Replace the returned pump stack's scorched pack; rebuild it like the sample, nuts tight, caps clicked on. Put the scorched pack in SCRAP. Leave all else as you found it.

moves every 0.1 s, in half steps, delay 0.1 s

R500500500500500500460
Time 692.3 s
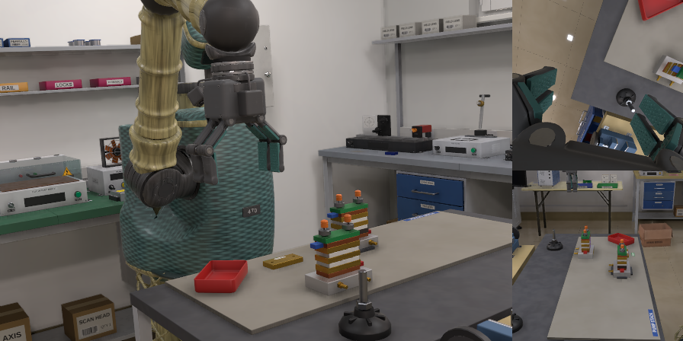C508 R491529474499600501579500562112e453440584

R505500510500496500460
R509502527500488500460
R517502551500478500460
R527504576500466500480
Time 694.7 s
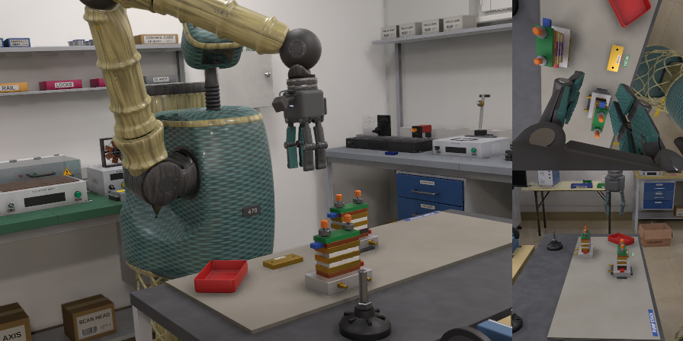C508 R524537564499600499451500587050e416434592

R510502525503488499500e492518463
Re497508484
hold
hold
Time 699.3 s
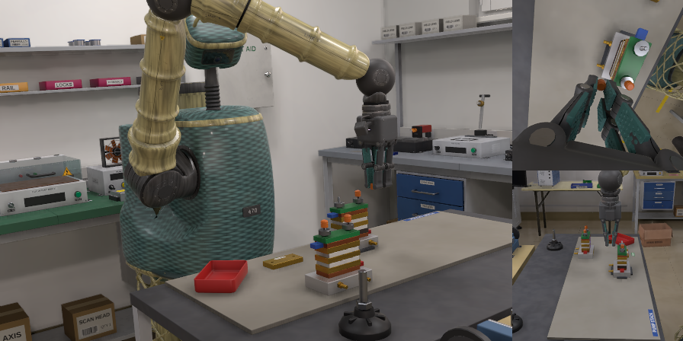C508 R568554585499600500445499583013e461444579

R586560493e588542492
R579568495e585544495
R567578497
R555586497
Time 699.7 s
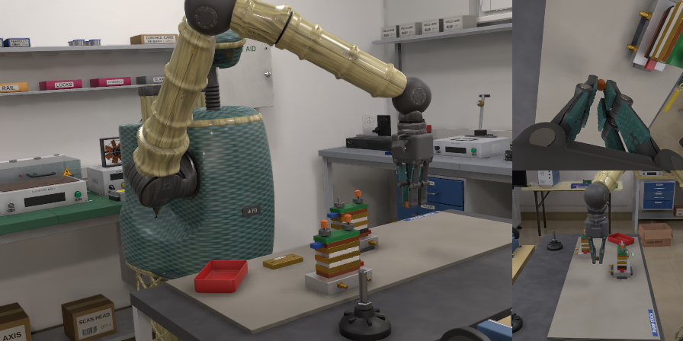C508 R587567584499600500445499583013e481454577

R536586496
R518576498
R506554500
R500534500
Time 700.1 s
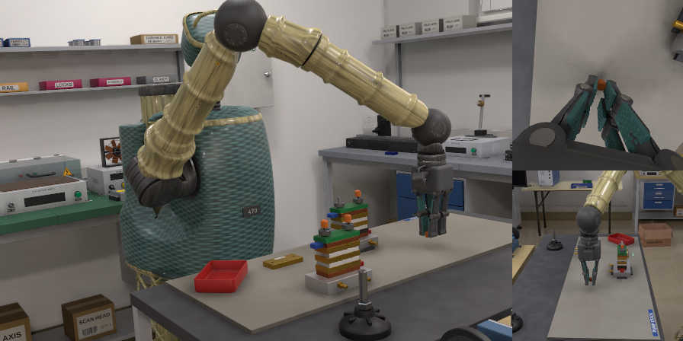C508 R596585584499600500445499583013e494463577

R500516500
hold
hold
R500504500501498498523
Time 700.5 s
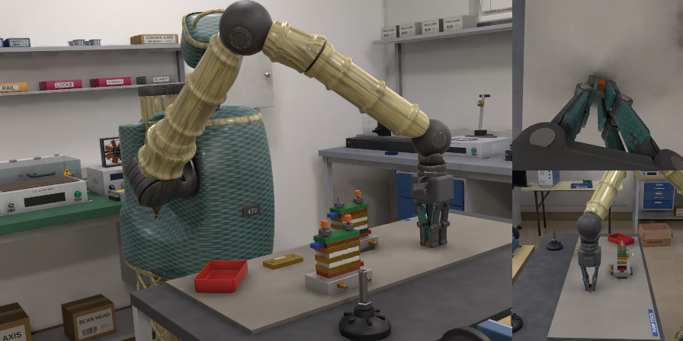C508 R596589584500600500445500583013e496465577

hold
hold
hold
hold
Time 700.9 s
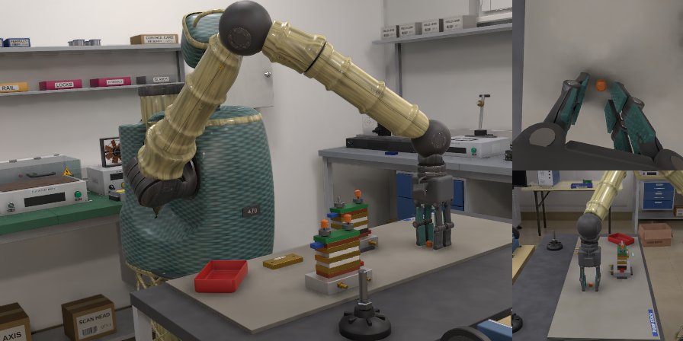C508 R596589584500600500444500583036e496465576

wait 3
R500484500
R497464501
R490434503
R478416507e454464504
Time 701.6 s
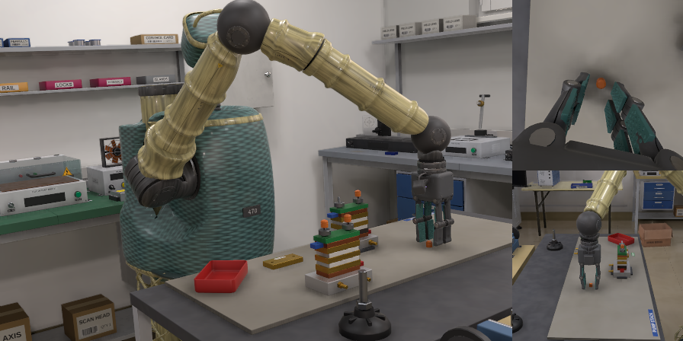C508 R596586584500600500444500583036e494463577

R464410512
R449414515
R435424519
R426432522
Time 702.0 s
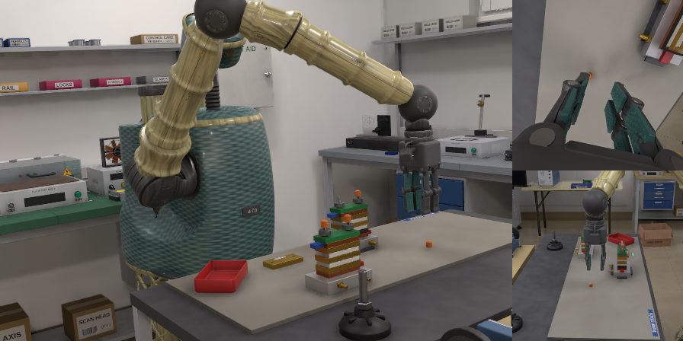C508 R588567586501600500444501583036e481453579

R418444525
R413454527
R413470527e419472504
R421486524
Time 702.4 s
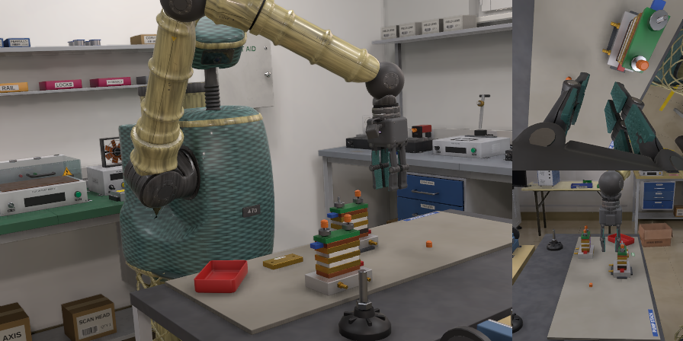C508 R571554591501600500444501583036e462443582

R446508514
R471524509
R490532505
R497528501
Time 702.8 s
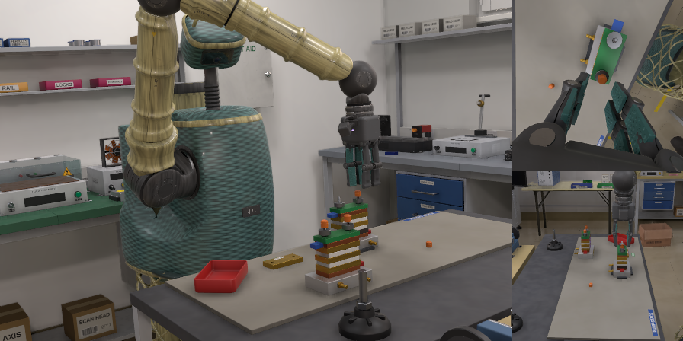C508 R558555595501600500444501583036e452440583

R498516499
R500506500
hold
hold
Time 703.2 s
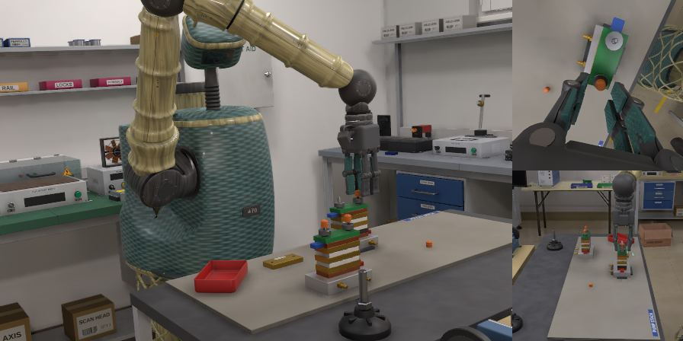C508 R558559595500600500444500583036e454441582

R502500501500500500464
hold
hold
hold
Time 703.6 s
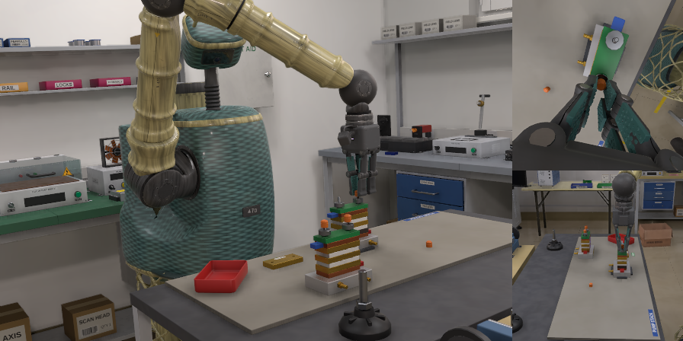C508 R558559595500600500444500583013e454441582

hold
hold
R499490502
R499480502
R499470502
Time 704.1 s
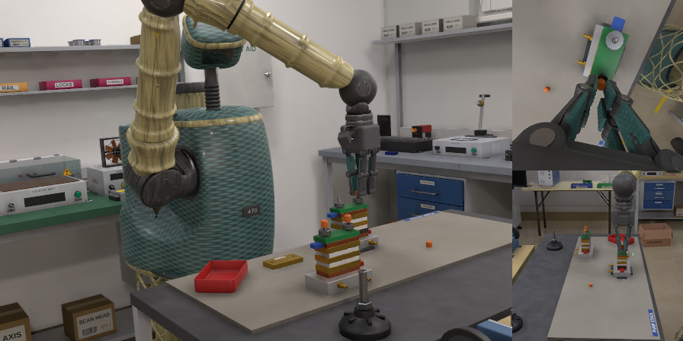C508 R558559595501600500444500583013e454441582

R499474502
R501488498
hold
R500500500
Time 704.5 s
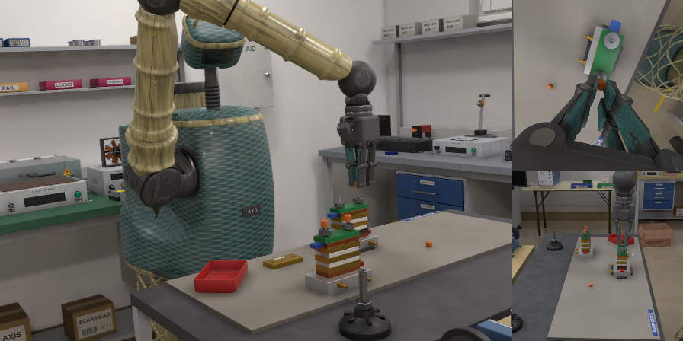C508 R558554595500600500444500583013e452440583

hold
R502498501
R511490500
R527484497
R555492495
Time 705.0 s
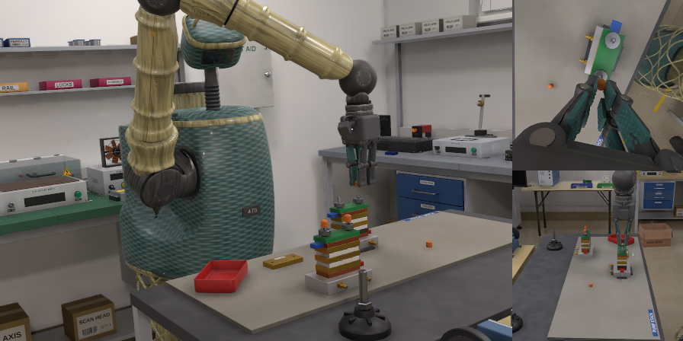C508 R559553595501600500444500583013e452440583

R581508496
R594524494
R594534494e592536494
R590544493
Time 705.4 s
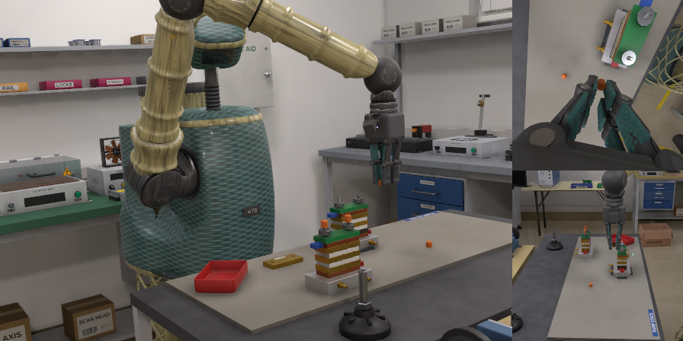C508 R574554594500600500444500583013e467444583

R588552492
R583560495
R577566494
R566574495
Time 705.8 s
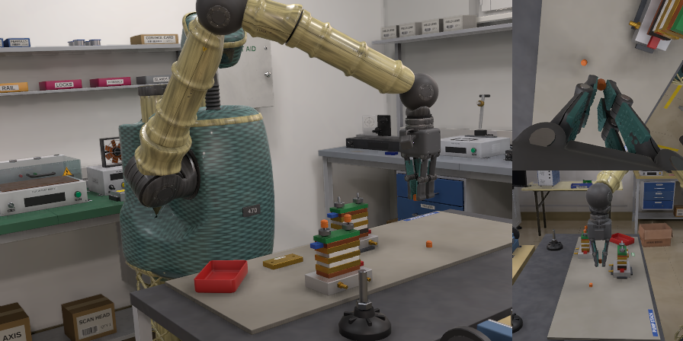C508 R594565592499600500444499583013e486454582

R555580495
R537578497
R520570499e537538492
R506550500
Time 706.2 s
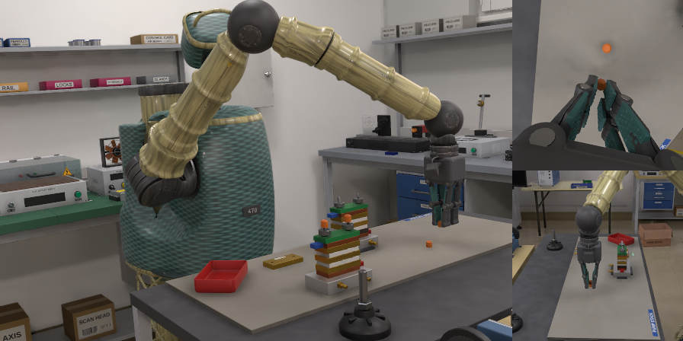C508 R606581591500600500444499583013e502465582

R500530500
R500512500
hold
R500502500
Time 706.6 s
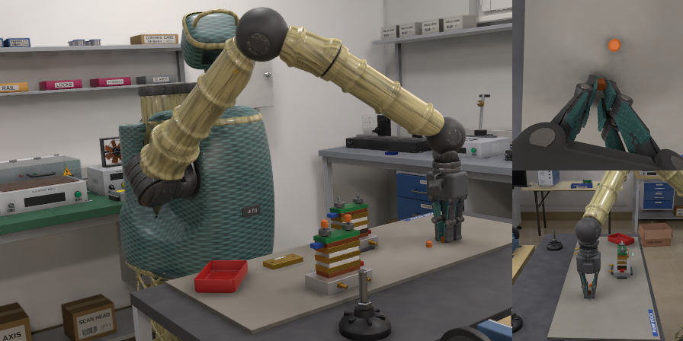C508 R607589591500600500444500583013e505468581

hold
R500502500500500500523
hold
hold
hold
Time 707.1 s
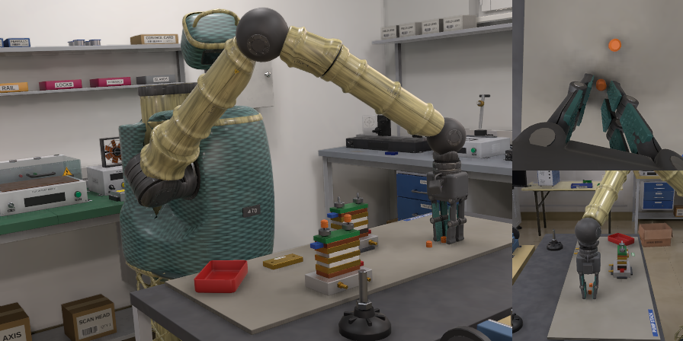C508 R607589591500600500444500583035e505468581

hold
hold
R500484500500506500506
R498466499500516500500
R494446500500544500500
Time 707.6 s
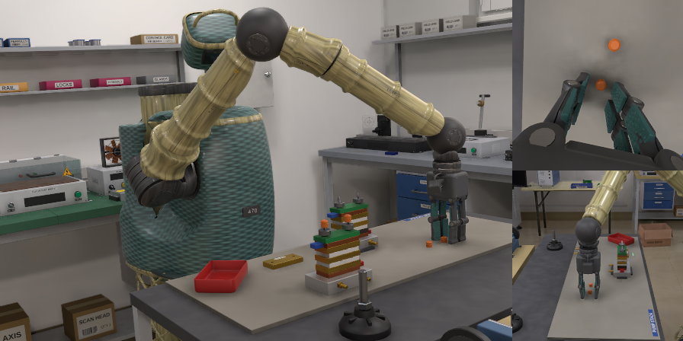C508 R607588591500600500446500584036e504468582

R485434501500572500500
R473428498500590500500
R461428496502600501500e463434572
R449434494502602501500e458436574
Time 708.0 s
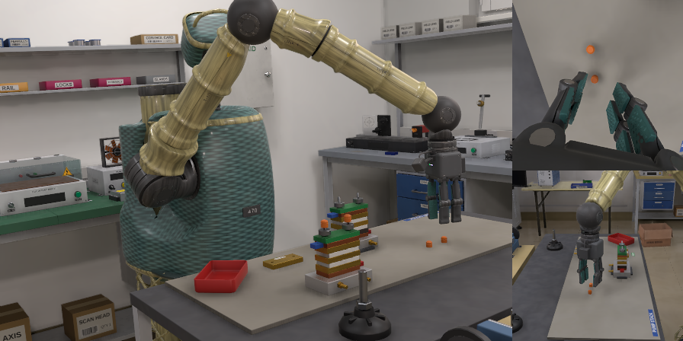C508 R603575591501600500491500600042e499456593

R441442493499602502500e454438583
R432450494499604502500e456444590
R428454493502604501500e457448593
R424462491502602501500e458456595
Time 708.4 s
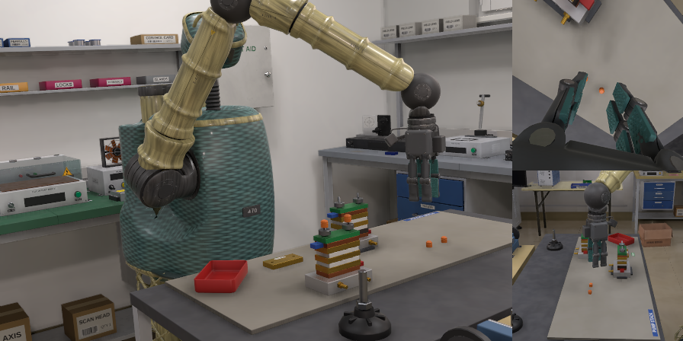C508 R591562590500600500565500576042e489443611

R422468492501600503500e464464597
R424474493501598503500e468472593
R424478491500596500500e455474552
R424484491500594500500e445476516
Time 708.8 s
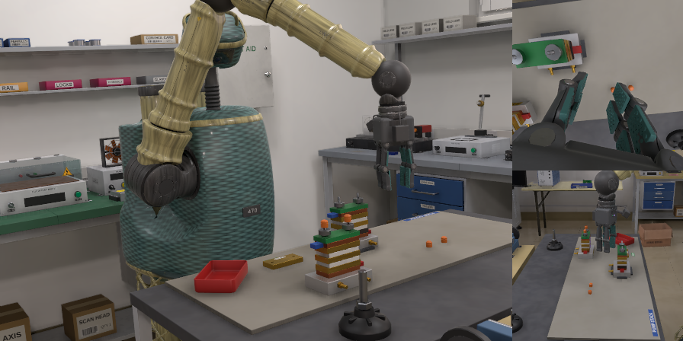C508 R574554588501600500600499509042e480434632

R422488490502592501500e445478510
R427494494501590503500e447482506
R433498496501584503500e440484478
R434504493502574501500e431484451
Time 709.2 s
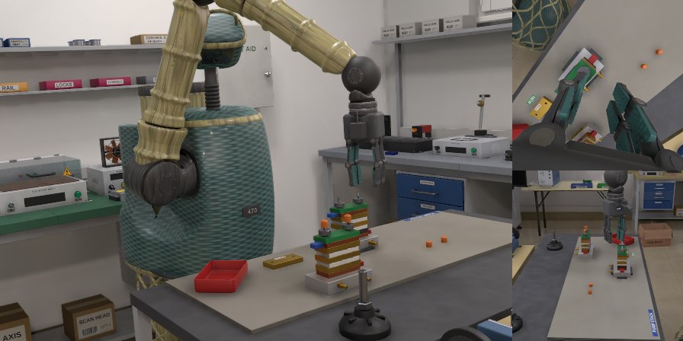C508 R557552586501600500582499442042e468429635

R438514490502554501500e438488447
R448522496499532502500e456496458
R472532500499514502500e486502474
R489540500e513506483
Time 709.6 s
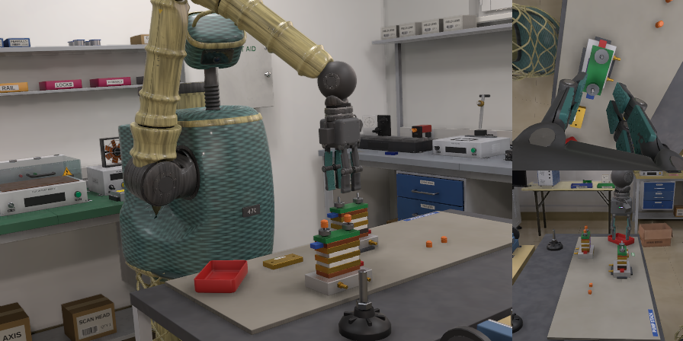C508 R544554585500600500551500414042e454427625

R500540500e523506489
R502532501e520506492
R500516500
hold
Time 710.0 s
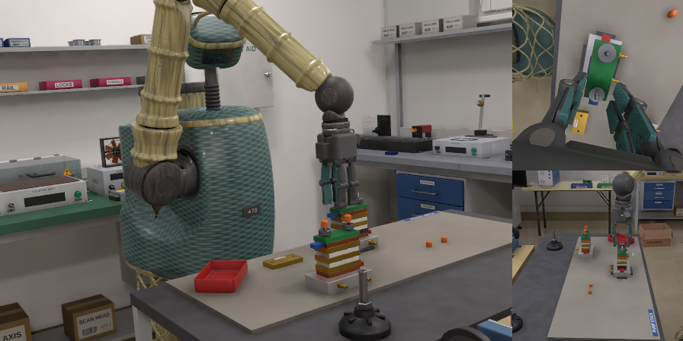C508 R543562585500600500550500413042e458428622

hold
hold
hold
R500500500500502500460
R500500500500502500460
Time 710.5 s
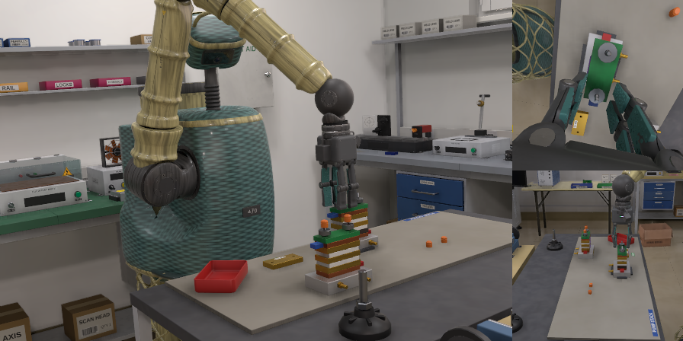C508 R542563585500600500550500413042e458428622

R499500502500500500461
hold
R502500501500494500500
R502500501500468500500
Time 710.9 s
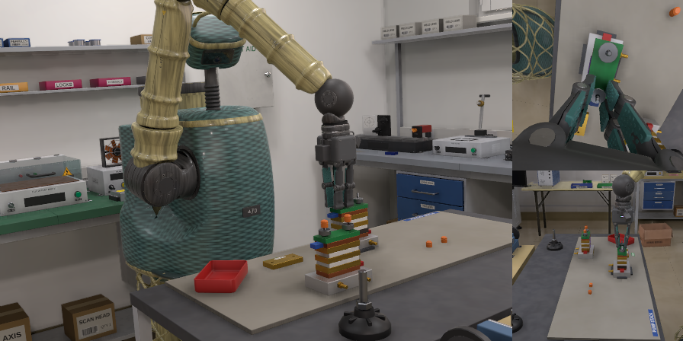C508 R542563585500600500550500413018e458428622

R502500501500438500500e472506438
R502500501500412500500
R502500501500396500500e454520393
R502500501501390498500
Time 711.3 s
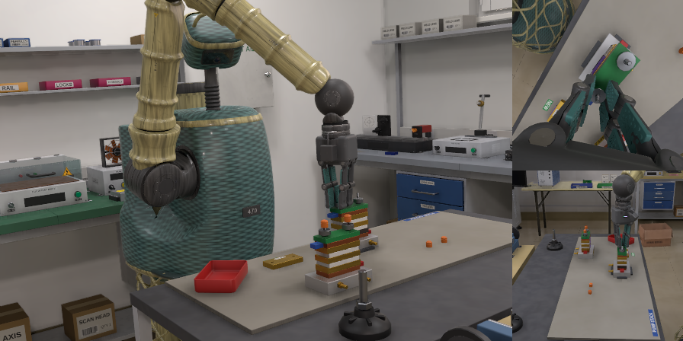C508 R542563585499600499586500449018e453429611

R501500503503390499500
R501500503503390499500e461542387
R501500503502390501500
R501500503502390501500e468554392
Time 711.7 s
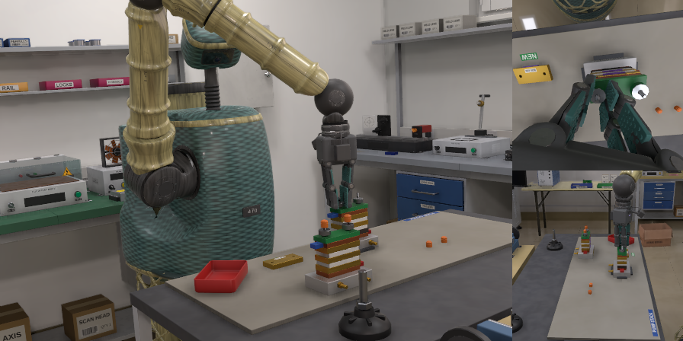C508 R542563585500600499596500529018e444436589

R501500503502390501500
R501500503503390499500e475562401
R501500503503390499500
R501500503503390499500e484566415
